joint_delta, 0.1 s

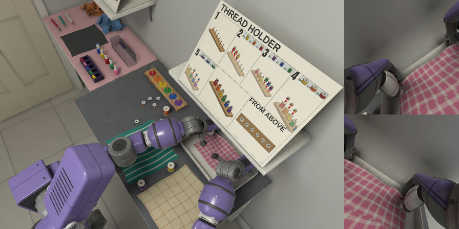R joints 136 27 -79 53 -122 61 -144, 829 -204 21, 18 -1 -98, 98 -9 18, 5, tips 15 39 123, 21 58 125, 4 59 125, -13 57 121. L joints 139 -11 -76 12 62 -53 22, 842 -7 23, 18 -2 -98, -98 8 -18, 3, tips 15 -39 123, 21 -57 124, 4 -58 124, -12 -57 121. Torso joints 128. Base. Camera 311 -368 1081, 34 45 -83, 79 -61 0

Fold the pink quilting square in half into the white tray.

R499499500498500499500510t500492501i500503500m500503500r500505500 L497505498511497500507512t500508502i500496501m500495501r500494500 B500500500
